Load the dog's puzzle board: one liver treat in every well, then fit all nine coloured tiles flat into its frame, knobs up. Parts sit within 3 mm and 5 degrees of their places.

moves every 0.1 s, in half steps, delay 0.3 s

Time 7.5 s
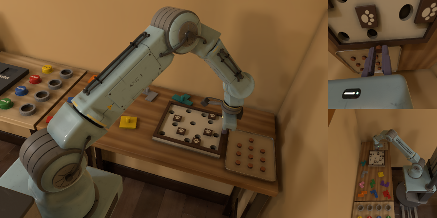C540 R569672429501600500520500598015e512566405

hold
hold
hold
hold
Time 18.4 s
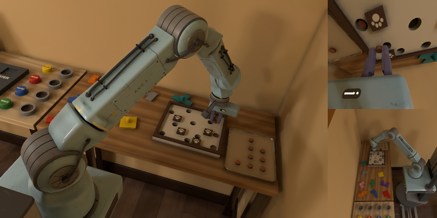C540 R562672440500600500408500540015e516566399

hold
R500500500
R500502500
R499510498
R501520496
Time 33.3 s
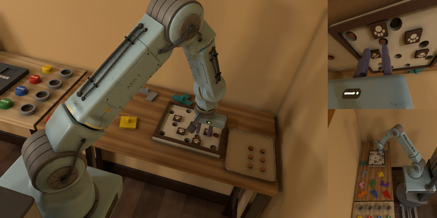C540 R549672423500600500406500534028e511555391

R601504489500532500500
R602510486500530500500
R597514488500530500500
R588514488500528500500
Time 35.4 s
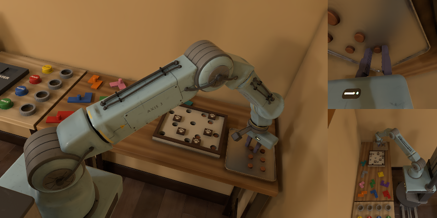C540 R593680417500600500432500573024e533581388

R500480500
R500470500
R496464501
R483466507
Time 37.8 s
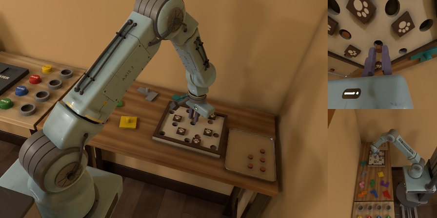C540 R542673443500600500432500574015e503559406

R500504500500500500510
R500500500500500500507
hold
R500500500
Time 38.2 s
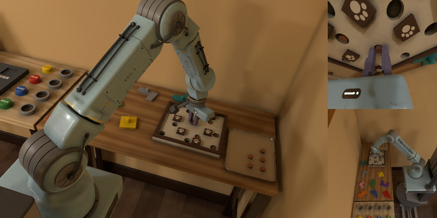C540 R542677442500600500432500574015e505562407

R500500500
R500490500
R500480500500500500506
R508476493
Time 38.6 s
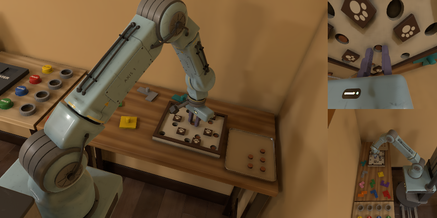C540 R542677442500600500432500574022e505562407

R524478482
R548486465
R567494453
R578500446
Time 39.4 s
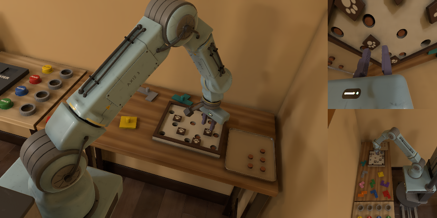C540 R554672434500600500432499574028e511560399

R582508440
R579512443
R571514450
R553516461
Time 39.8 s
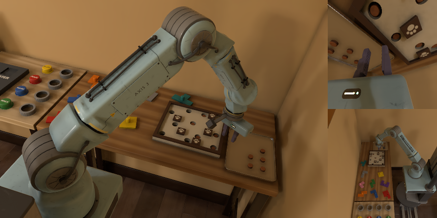C540 R571672421500600500432500573028e521565390

R533512478
R516504491
R503502497
hold
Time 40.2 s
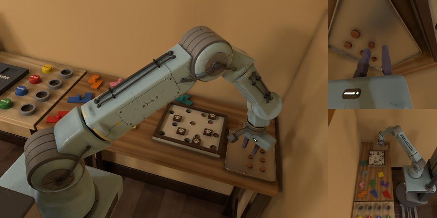C540 R588675408499600500432500573028e529572384

hold
R501510498
R505520494
R503522495
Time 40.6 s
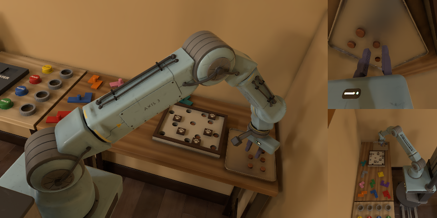C540 R590676407500600500432500573028e531573383

R502516499
hold
R500504500500500500485
hold
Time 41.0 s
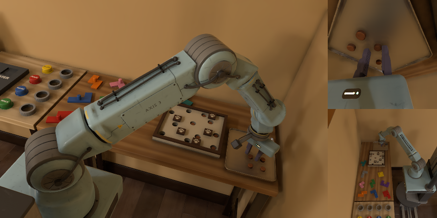C540 R590679406500600500432500573028e532575383

hold
hold
R500500500500500500494
R500490500
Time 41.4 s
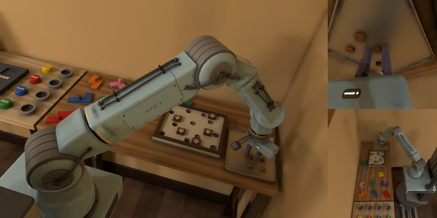C540 R590680406500600500432500573020e532576383

R498480501
R484468503
R465464508
R432466518
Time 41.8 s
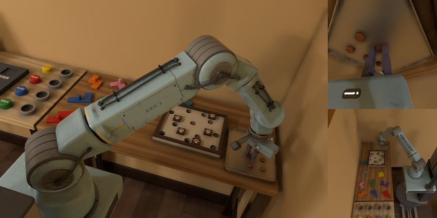C540 R590680406500600500432500573015e532575383

R405474524
R389484527
R385496526
R383502527
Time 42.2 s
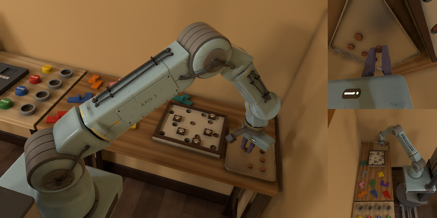C540 R583673408500600500432500573015e526567383

R385504528
R389506527
R399508524
R425506516
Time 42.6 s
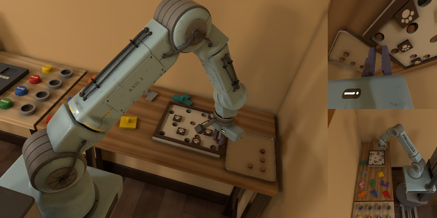C540 R561671413500600500432500573015e513555388

R455504509
R480502504
hold
R500500500
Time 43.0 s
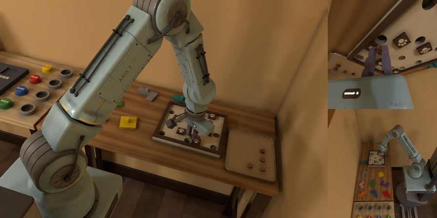C540 R539672419500600500432500573015e503550394

hold
R500502500
R502508499
R503512497
R503512497
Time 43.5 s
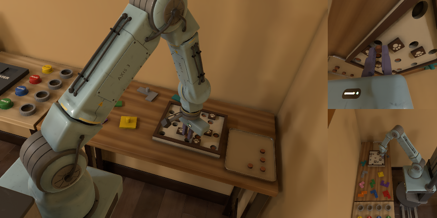C540 R535672420500600500432500573015e502550395

R502508499
R500504500
R500502500500500500510
R500502500500500500507
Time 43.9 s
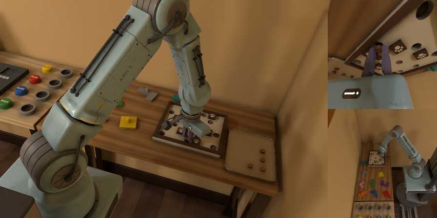C540 R535675419500600500432500573015e504551395

hold
hold
R500498500
R498494501
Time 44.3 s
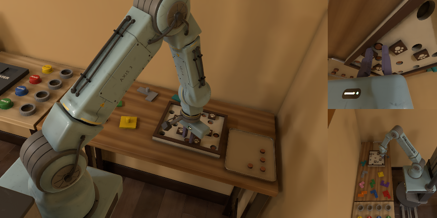C540 R535675420500600500432500573022e504552395

R500488500500500500506
R513484496
R533484486
R563490473
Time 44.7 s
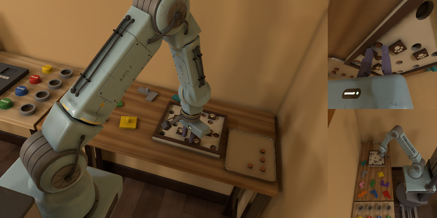C540 R535675420500600500432500573022e504551395

R587498464
R604500456
R609500453
R609504453e560534457
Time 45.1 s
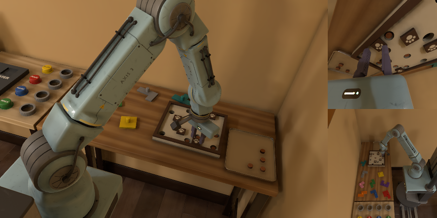C540 R545672415500600500432500573028e506551391

R610510455
R605514454
R594514459
R569512471
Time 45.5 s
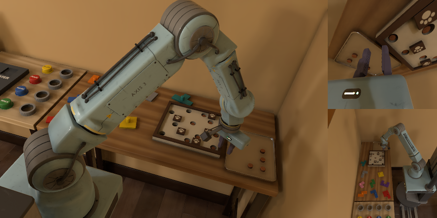C540 R568672405499600500432499573028e518557383

R542510481
R519506492
R506502498
hold
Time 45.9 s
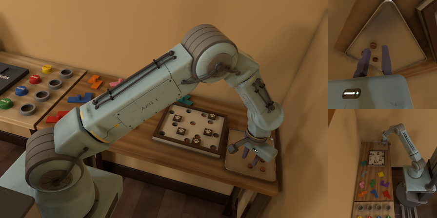C540 R586675397499600500432499573028e529567377

hold
R503512497
R505522494
R503524495
R499516498
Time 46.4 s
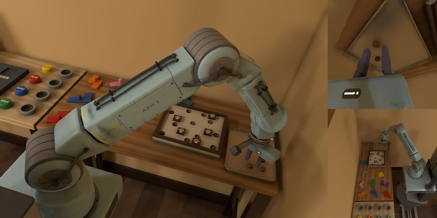C540 R587676397499600500432500573028e530569376

R500510500
R500504500500500500485
hold
hold
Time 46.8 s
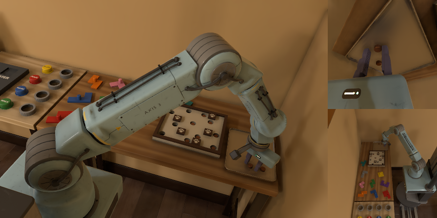C540 R588680396499600500432500573028e532571376

hold
R500500500500500500494
R500490500
R499480502
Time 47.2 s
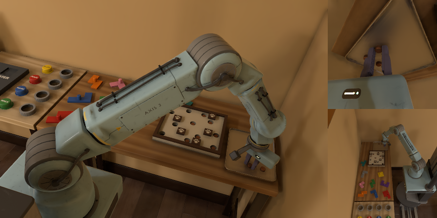C540 R588680396500600500432500573016e532572376

R491468511499498498500
R479462527500494500500
R459466552500488500500
R443474573500482500500
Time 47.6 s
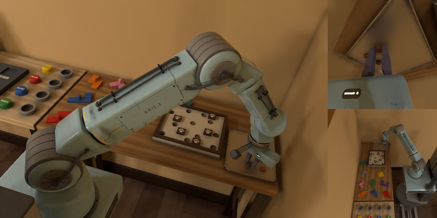C540 R588678396500600500432500573015e532570376

R432486587500478500500
R428496588500478500500
R429500590500478500500
R429500590500478500500
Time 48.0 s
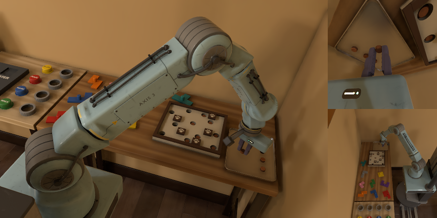C540 R581672404500600500427500569015e525564381

R429500590500478500500
R427500593500478500500
R429500592500480500500
R431504590500480500500
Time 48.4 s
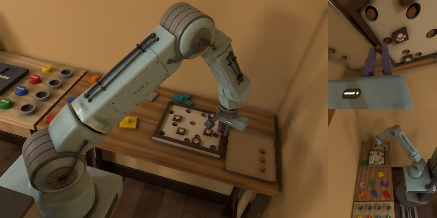C540 R566671424500600500417500556015e517561392

R433506585500480500500
R437508577501480502500
R455506557501486502500
R473504535500492500500
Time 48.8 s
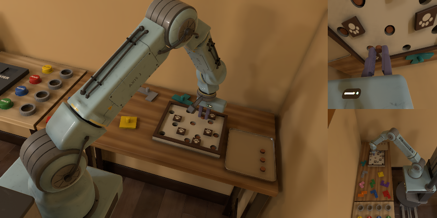C540 R549671446500600500408500540015e509562403

R488502516
hold
hold
hold
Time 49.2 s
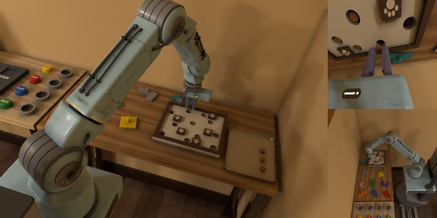C540 R539672459500600500405500530015e504564410

R499512498
R501522496
R501524498
R502516499
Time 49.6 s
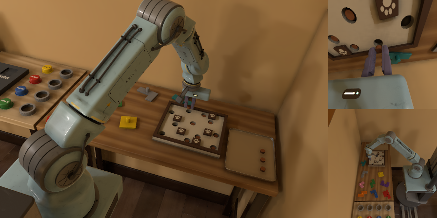C540 R539672460500600500405500530015e504565410

R500508500
R500504500500500500510
R500502500500500500507
hold
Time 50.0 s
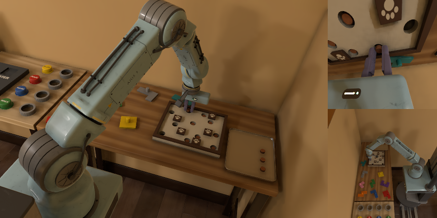C540 R539676459500600500405500530015e505567412

hold
R500498500
R498490501
R499480498500502500506
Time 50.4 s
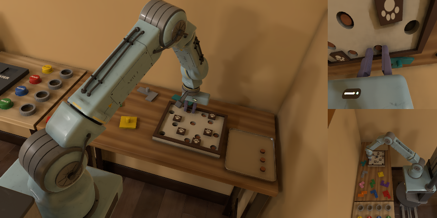C540 R539677459500600500405500530022e506567412

R510474493500508500500
R530476481500518500500
R556486464500536500500
R579496449500552500500
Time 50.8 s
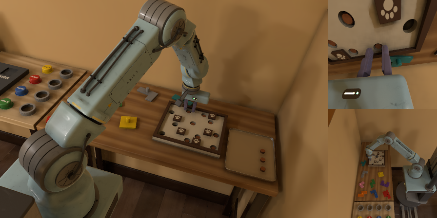C540 R538675459500600500405500530023e505566411

R590502440500562500500
R596502436501566502500
R598500437501564502500
R598500437498564501500
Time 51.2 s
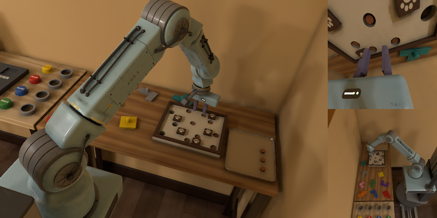C540 R549672452500600500415500553028e508565407

R598502437498566501500
R598502435500566500500
R598506435500564500500
R596508436500564500500
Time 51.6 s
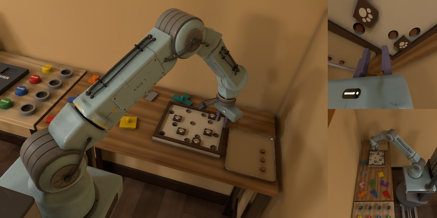C540 R570672438500600500450500586028e517570402

R593514441500562500500
R586514445500556500500
R563514458500540500500
R538510474500524500500
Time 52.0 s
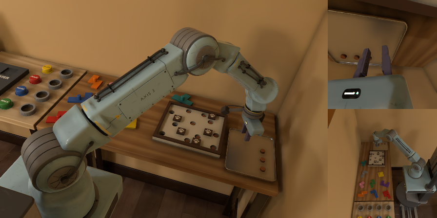C540 R591673424500600500497500600028e526579398

R517506489500512500500
hold
hold
hold
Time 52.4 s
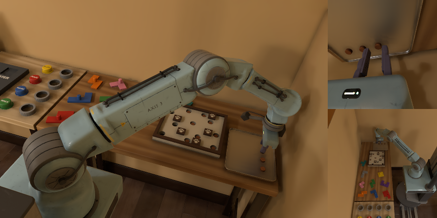C540 R605675415500600500528500596028e534590394

R500510500
R500520500
R500522500
R500514500
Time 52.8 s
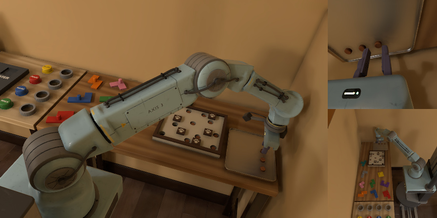C540 R606676415500600500529500596028e534591394

R500508500
R500504500500500500485
R500502500
hold
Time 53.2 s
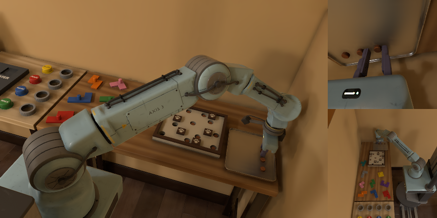C540 R605680415500600500529500596028e535593394

hold
R500500500500500500494
hold
hold
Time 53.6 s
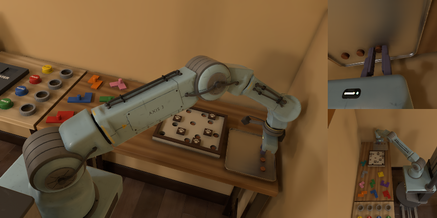C540 R605680415500600500529500596015e535593394

R500490500500500500506
R500480500
R500470500
R496466501
R483466505500492500500
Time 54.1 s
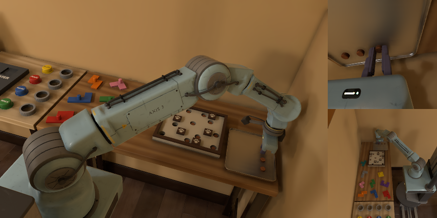C540 R606679415500600500529500596014e535593394

R464474511500480500500
R432486523500462500500
R404496529500448500500
R387498534499438498500
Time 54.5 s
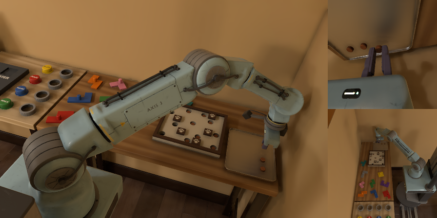C540 R605673415500600500529500596015e533587394

R383498535500436500500
R381498535500436500500
R379498534500434500500e452444500
R379498536500434500500e454452501
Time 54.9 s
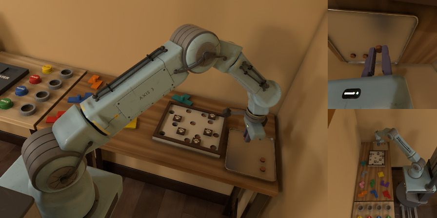C540 R586671421500600500492500600014e523572396

R383500533500436500500e456460505
R381502534500436500500e455466509
R383504533500436500500e456470513
R388506531500438500500e459478516
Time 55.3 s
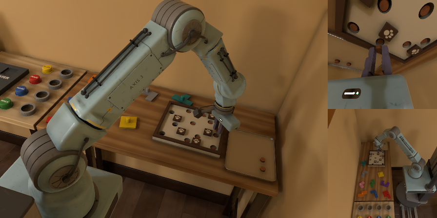C540 R560671428500600500446500584014e513560397

R398506530500444500500e461484518
R423506523500458500500e471490515
R454504514500474500500e484494509
R478502504500488500500
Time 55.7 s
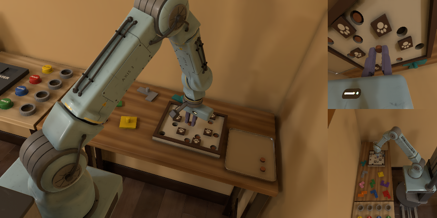C540 R538671435500600500416500555015e503554399

hold
hold
hold
hold
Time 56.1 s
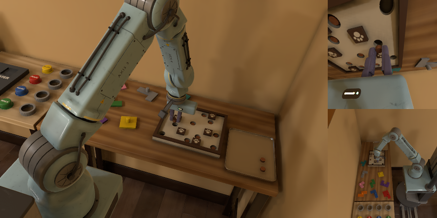C540 R523673439500600500404500529015e498552402

R504512499
R506522498
R506522500
R502514499
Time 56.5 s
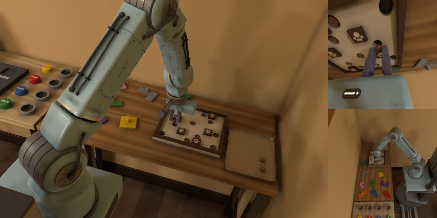C540 R523673439500600500404500529015e498552402

R500510500
R500504500500500500510
R500500500500500500507
hold
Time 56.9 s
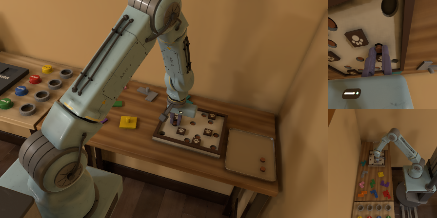C540 R524677439500600500404500529015e500555404

hold
hold
R498490501
R500480500500502500506
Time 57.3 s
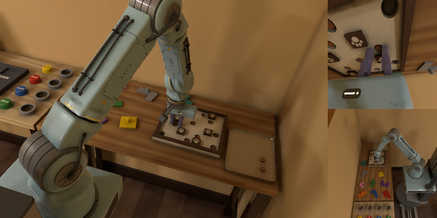C540 R524677439500600500404500529022e501555404

R513476494500508500500
R533478486500520500500
R565486474500538500500
R593494462500552500500
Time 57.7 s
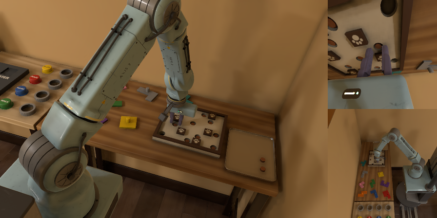C540 R524675439500600500405500530024e500554403

R608500455501560502500
R613500454501564502500
R615502453498566501500
R616502455498566501500
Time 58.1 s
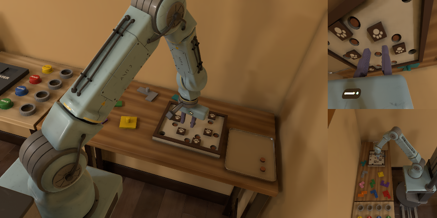C540 R537672433500600500415500553028e504554399

R613502454500566500500
R613502452500564500500
R613504454500564500500
R615508453500564500500
